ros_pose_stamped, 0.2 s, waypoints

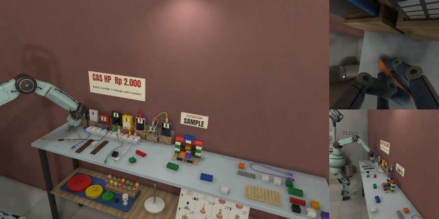R 542 -280 20, 42 55 -72, -43 -58 -69, 23, tips 0 28 103, 10 4 149, -17 6 150. Base. Camera -866 -1158 829, 91 13 -39, 15 -99 4
pose: {position: {x: 0.5418, y: -0.2800, z: 0.0200}, orientation: {x: -0.880, y: 0.293, z: -0.121, w: 0.353}}
gripper: {position: 0.0225}
thumb: {thumb_x: 0.0000, thumb_y: 0.0282, thumb_z: 0.1026}
index: {index_x: 0.0103, index_y: 0.0039, index_z: 0.1488}
middle: {middle_x: -0.0174, middle_y: 0.0063, middle_z: 0.1497}
base: {forward: 0.0000, left: 0.0000, turn_left: 0.000}

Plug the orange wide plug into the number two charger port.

pose: {position: {x: 0.5419, y: -0.2795, z: 0.0191}, orientation: {x: -0.880, y: 0.293, z: -0.121, w: 0.353}}
gripper: {position: 0.0075}
thumb: {thumb_x: 0.0000, thumb_y: 0.0282, thumb_z: 0.1027}
index: {index_x: -0.0009, index_y: 0.0063, index_z: 0.1445}
middle: {middle_x: -0.0083, middle_y: 0.0074, middle_z: 0.1474}
base: {forward: -0.0001, left: -0.0001, turn_left: 0.000}
